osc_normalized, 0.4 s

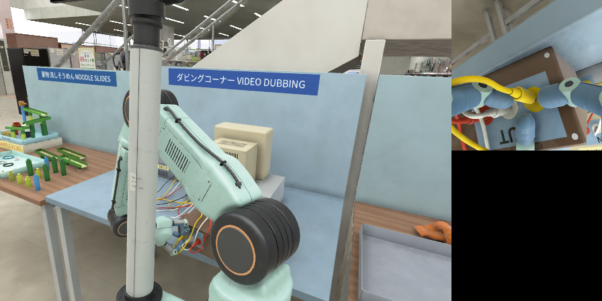R 273 355 47, 76 -30 -58, 65 43 63, 22, tips 0 -21 133, 18 9 132, -14 6 130. Base. Camera -411 -118 622, 87 40 -29, 43 -90 4

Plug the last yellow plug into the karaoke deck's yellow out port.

[-0.070, -0.036, 0.221, 0.237, 0.298, -0.277, 0.57, 0.000, 0.013, 0.001, -0.007, -0.004, -0.005, -0.005, 0.010, 0.003, 0.000, 0.000, 0.000]
